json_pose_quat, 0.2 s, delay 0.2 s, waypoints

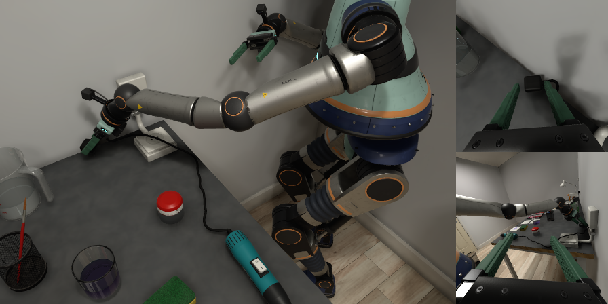R 337 -9 213, 29 96 -7, 89 -29 -34, 80. L 735 240 47, 64 -3 -77, 0 -100 4, 53. Camera 220 931 721, 13 -72 -68, -98 -18 0
{"right": {"position": [0.337, -0.009, 0.213], "rotation": [0.495, -0.653, -0.330, -0.469], "gripper": 0.080}, "left": {"position": [0.735, 0.240, 0.047], "rotation": [0.018, 0.939, 0.005, 0.342], "gripper": 0.053}}

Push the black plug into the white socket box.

{"left": {"position": [0.738, 0.240, 0.045], "rotation": [0.018, 0.939, 0.006, 0.343]}}
